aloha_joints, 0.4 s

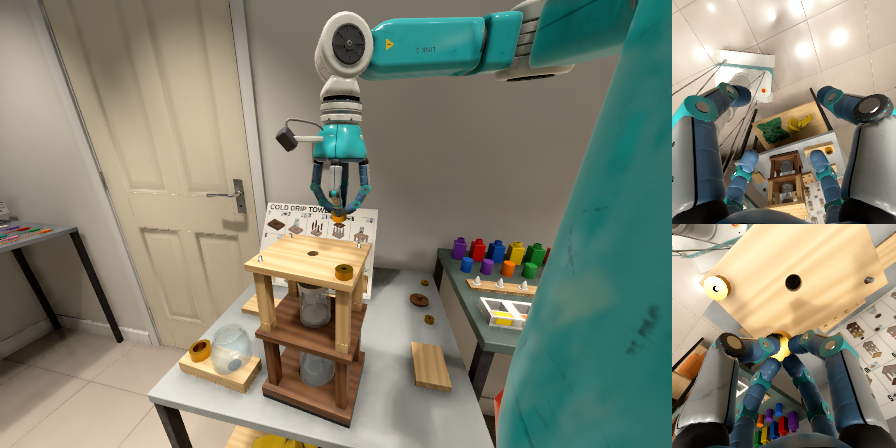R joints 66 87 -63 125 -84 84 -66, 364 -353 381, 1 0 -100, 48 -88 0, 8, tips 0 -14 121, 14 0 122, 0 8 119, -13 0 122. L joints 75 88 -41 129 -62 104 115, 307 320 527, 0 0 -100, 63 77 0, 77, tips 0 45 123, 45 0 123, 0 -46 123, -46 0 123. Torso joints 588. Base. Head -50 20. Camera 136 -71 483, 61 -72 -34, -77 -64 0
[1.313, 1.540, -0.721, 2.249, -1.087, 1.817, 2.004, 0.61, 0.000, 0.045, 0.123, 0.045, 0.000, 0.123, 0.000, -0.046, 0.123, -0.046, 0.000, 0.123, 1.153, 1.522, -1.104, 2.173, -1.471, 1.464, -1.158, 0.06, 0.000, -0.014, 0.121, 0.014, 0.000, 0.122, 0.000, 0.008, 0.119, -0.013, 0.000, 0.122, 0.588, 0.000, 0.000, 0.000, -0.871, 0.348]

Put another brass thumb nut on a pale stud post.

[1.313, 1.540, -0.720, 2.248, -1.087, 1.817, 2.003, 0.62, 0.000, 0.045, 0.123, 0.045, 0.000, 0.123, 0.000, -0.046, 0.123, -0.046, 0.000, 0.123, 1.202, 1.339, -1.088, 2.092, -1.494, 1.541, -1.684, 0.00, 0.000, 0.011, 0.101, -0.024, 0.000, 0.086, 0.000, -0.025, 0.086, 0.024, 0.000, 0.086, 0.588, 0.000, 0.000, 0.000, -0.870, 0.348]
